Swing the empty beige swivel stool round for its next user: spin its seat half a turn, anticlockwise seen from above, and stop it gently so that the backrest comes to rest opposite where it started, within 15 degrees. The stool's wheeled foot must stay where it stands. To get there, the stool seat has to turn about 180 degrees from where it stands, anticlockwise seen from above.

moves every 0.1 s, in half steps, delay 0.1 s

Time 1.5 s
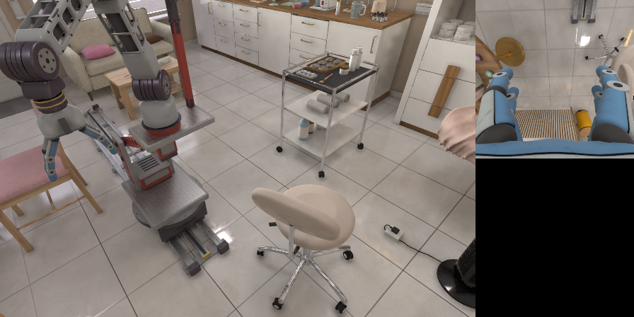C539 R398609389500600500577500563126t518426647i518574647m482574647r482426647e406521480

hold
B504500504
B514500513
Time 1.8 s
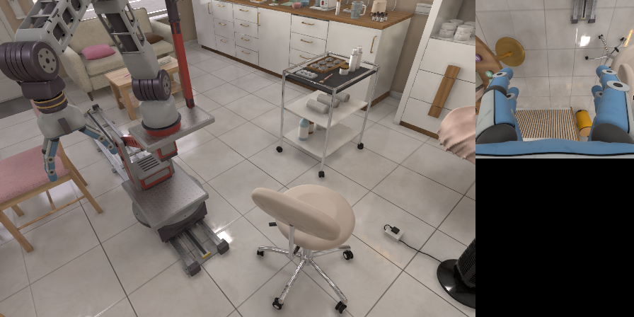C539 R399609389500600500577500563126t518426647i518574647m482574647r482426647e406521480

B528500526
B542499539
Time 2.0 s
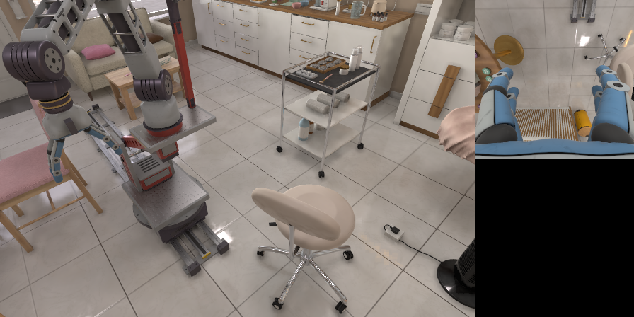C539 R405609387500600500576500565126t518426647i518574647m482574647r482426647e408521479

B553498549
B560496556
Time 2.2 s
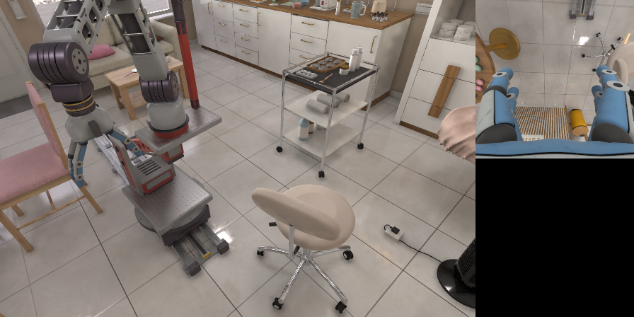C539 R422609382500600500572500570126t518426647i518574647m482574647r482426647e418521475

B563493560
B562491560
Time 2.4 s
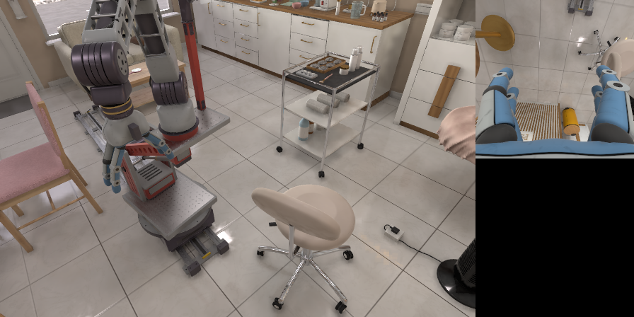C539 R445609377500600500566500575126t518426647i518574647m482574647r482426647e433521470

B557489556
B549488549
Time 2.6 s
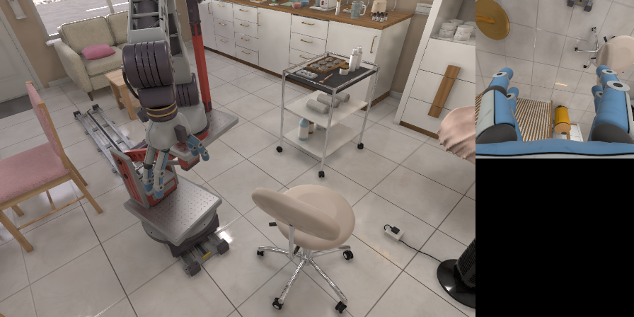C539 R468609373500600500559500581126t518426647i518574647m482574647r482426647e449521464

B538489539
B526492527
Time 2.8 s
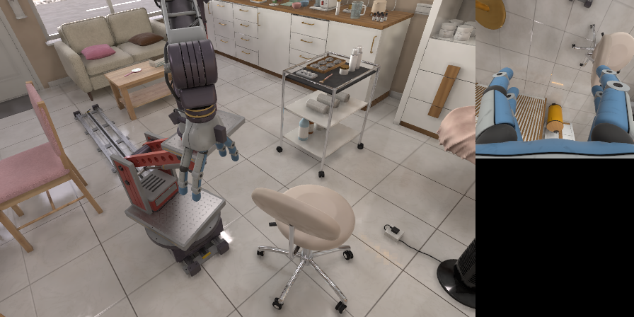C539 R486609370500600500553500585126t518426647i518574647m482574647r482426647e462521460

B513496514
hold
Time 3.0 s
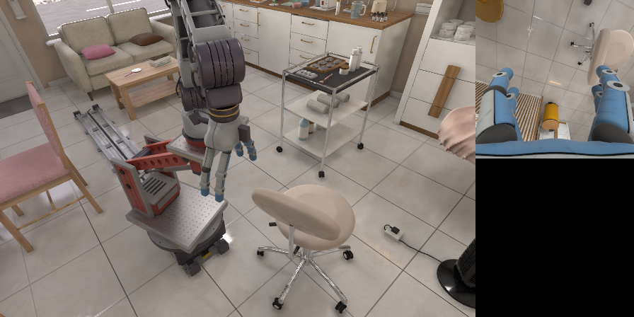C539 R495609370499600500550500586126t518426647i518574647m482574647r482426647e469521458

hold
hold
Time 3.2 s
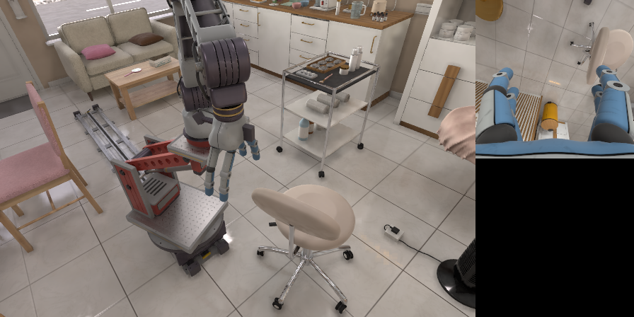C539 R495609370500600500550500586126t518426647i518574647m482574647r482426647e470521458

hold
hold
R507504505500512500500t500502500i500498500m500498500r500502500
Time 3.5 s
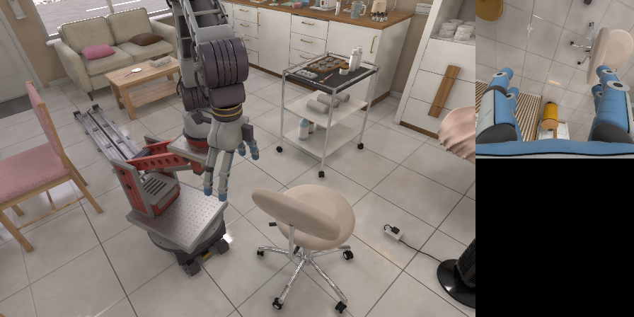C539 R495609370500600500550500586126t518426647i518574647m482574647r482426647e470521458

R515510514500526500500t500505500i500495500m500495500r500505500
R525518524500544500500
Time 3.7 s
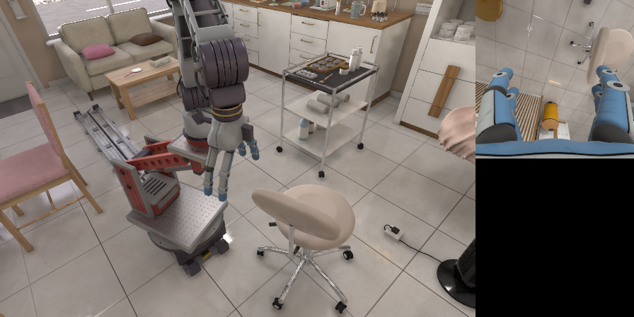C539 R495609370500600500553500585126t518426647i518573647m482573647r482427647e470521458

R532524531500560500500t500504500i500496500m500496500r500504500
R537530536500572500500t500503500i500496500m500496500r500504500
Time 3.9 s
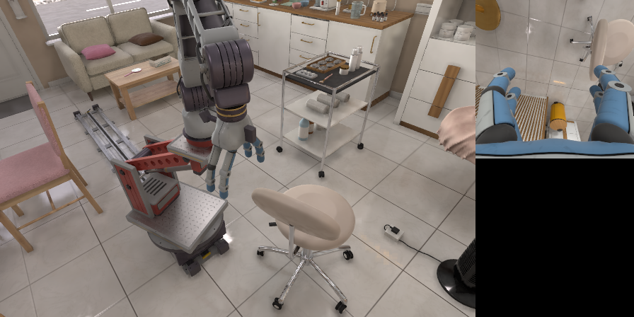C539 R498611372500600500564500576123t518430647i518569647m482569647r482431647e471521459

R541534537500580500500t500503500i500496500m500496500r500504500
R542536539500584500500t500503500
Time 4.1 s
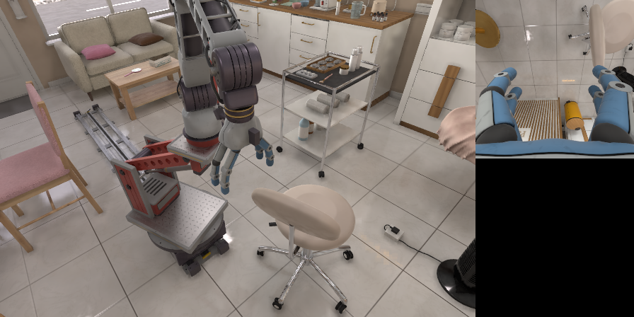C539 R502614376500600500582500558119t518432647i518567647m482567647r482433647e472521461

R542538541500584500500t500502501i500496501m500496501r500504501
R542538541500584498500t500513503i500479503m500479503r500521503
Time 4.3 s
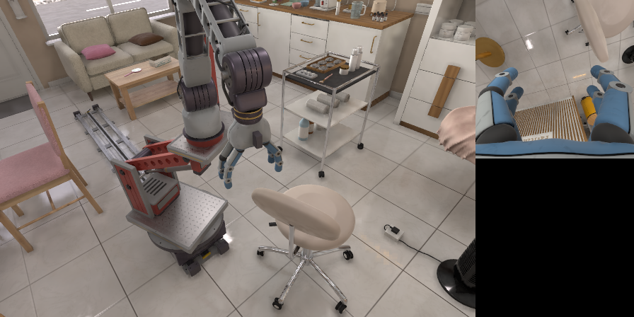C539 R506618380499600500595501531114t518434647i518565647m482565647r482435647e473520462

R542540539500584498500t500501500i500500499m500500499r500500499
R541540537500584500500t500506500i500491501m500491501r500509501
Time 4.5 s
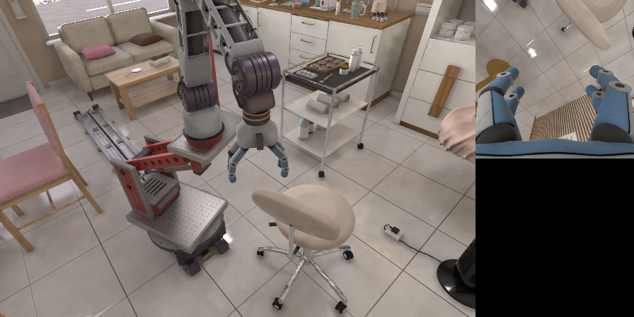C539 R510621384499600500600501502107t518437648i518560648m482560648r482440648e475520463

R539542537500584500500t500494498i500511498m500511498r500489498
R539544535500584498500
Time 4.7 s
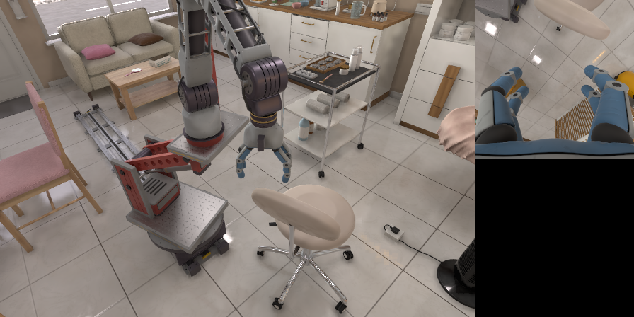C539 R515626388499600500596501472101t518440648i518557648m482557648r482443648e476520464

R537546534500584498500i500508498m500508498r500492498
R536548532502584498500
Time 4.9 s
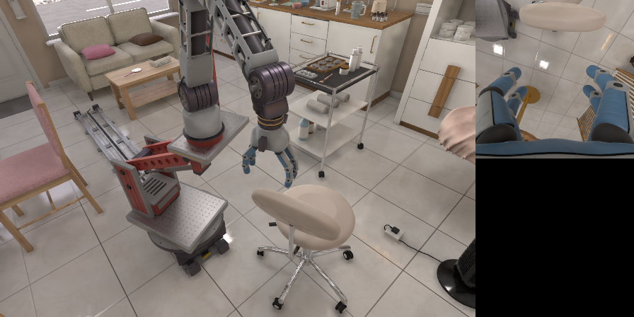C539 R519630392499600500583500445107t518438647i518561648m482561648r482439648e478520464

R534550532502584500500
R532552531500584500500
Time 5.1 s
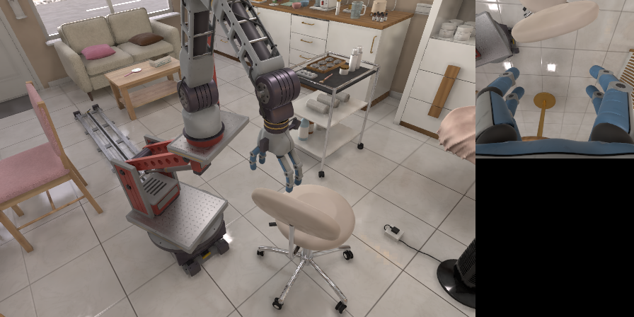C539 R523635395500600500563500423111t518436647i518564647m482564647r482436647e480521463

R530556529500584500500
R525558526500584498500
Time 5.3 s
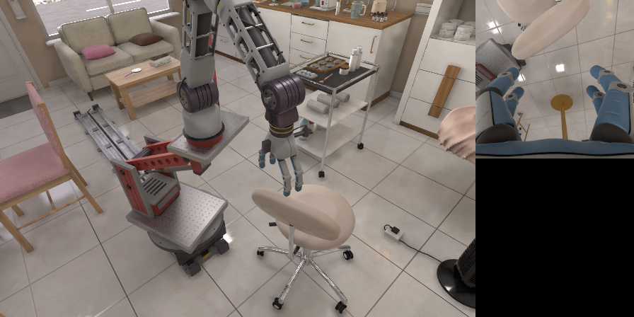C539 R526641399499600500537501407112t518436647i518564646m482564646r482436646e483522462

R522560520500584498500
R519558517500580498500
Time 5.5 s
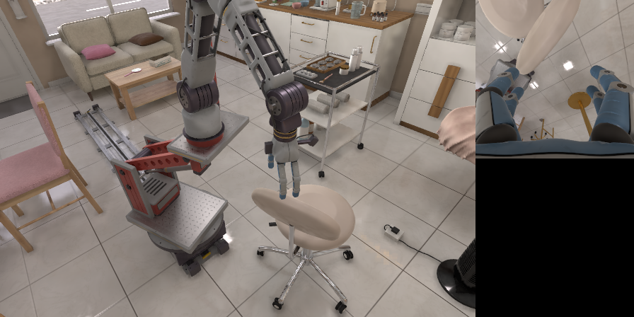C539 R529647401500600500508500400112t518436647i518564646m482564646r482436646e486523460

R514556512500574500500
R507548507500560500500
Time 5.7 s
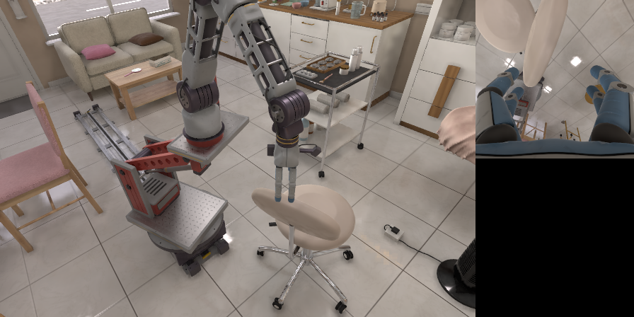C539 R531653403500600500479500402112t518436647i518564646m482564646r482436646e489525458

R503538504500546500500
R502524502500530498500
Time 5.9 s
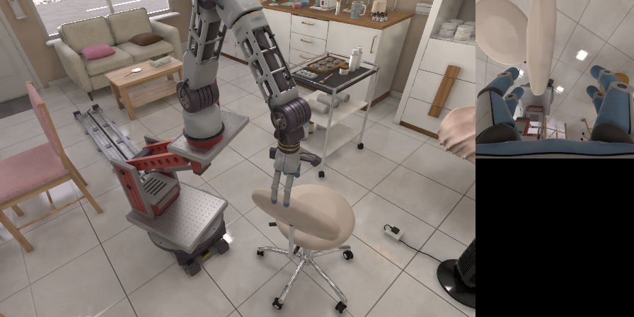C539 R532658404500600500457500409112t518436647i518564646m482564646r482436646e491527456

R502514502500518500500
R500506500500508500500
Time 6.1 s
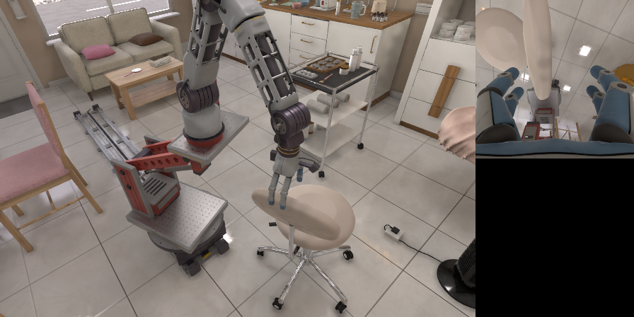C539 R532661404500600500447500415112t518436647i518564646m482564646r482436646e492528455

hold
hold
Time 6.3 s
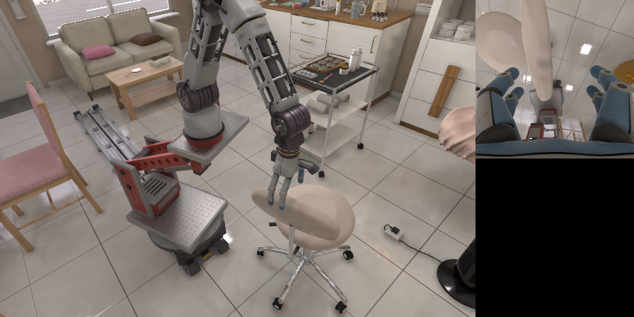C539 R532662404500600500444500417112t518436647i518564646m482564646r482436646e493528454

hold
R505516505t500502500i500498500m500498500r500502500
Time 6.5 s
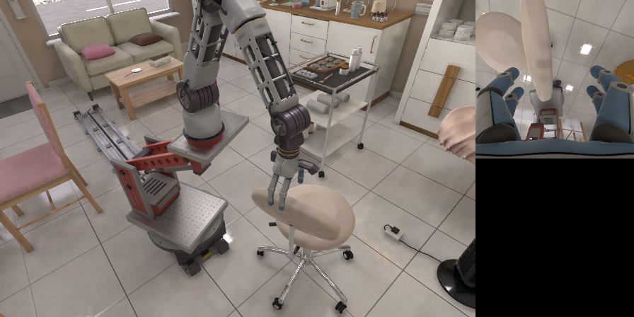C539 R532662404500600500444500417112t518436647i518564646m482564646r482436646e493528454

R510534508t500506500i500495500m500495500r500505500
R513552514t500505500i500495500m500495500r500505500
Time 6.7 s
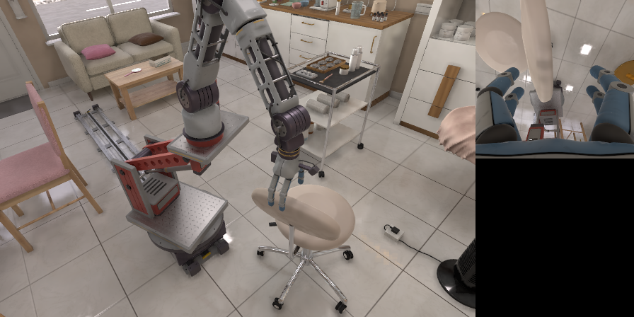C539 R532664405500600500444500417110t518437647i518563646m482563646r482437646e493529454

R515558516i500495500m500495500r500505500
R518564519t500502500i500494500m500494500r500506500
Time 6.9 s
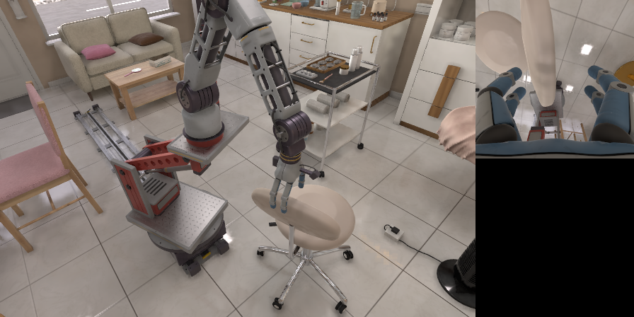C539 R534669406500600500444500417103t518441647i518560646m482560646r482440646e496531452

R516564519498500498500i500494500m500494500r500506500
R513558518t500502500i500494500m500494500r500506500
